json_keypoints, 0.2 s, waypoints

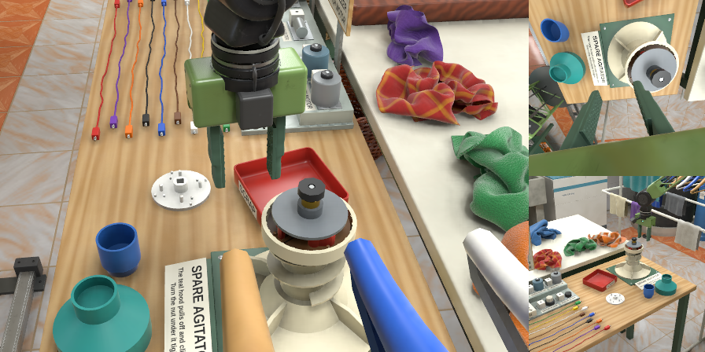R 773 -84 250, 0 0 -100, 93 -38 0, 51. Camera 480 -495 665, 47 61 -64, 79 -61 1
{"arm": {"points": [773.6, -84.5, 369.8, 740.5, -70.9, 249.9, 805.9, -97.5, 249.7]}}

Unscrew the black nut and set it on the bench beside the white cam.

{"arm": {"points": [811.9, -103.6, 380.0, 786.2, -82.4, 259.9, 837.9, -124.9, 260.0]}}
